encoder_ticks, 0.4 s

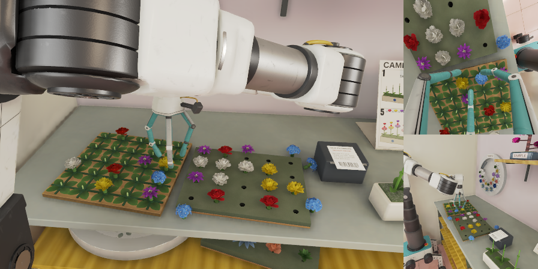R joints 61 53 -82 124 67 -87 -58, 461 -187 95, 0 0 -100, -62 78 0, 58, tips 0 -34 200, 30 17 199, -33 19 200. Torso joints 410. Base. Camera -250 -329 604, 85 7 -52, 9 -100 1
2746,2646,1118,3463,2805,1056,1393,58,0,-34,200,30,17,199,-33,19,200,410,0,0,2048

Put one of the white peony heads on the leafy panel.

2764,2673,1136,3351,2842,1082,1228,56,0,-34,200,30,17,199,-30,17,199,410,0,0,2048
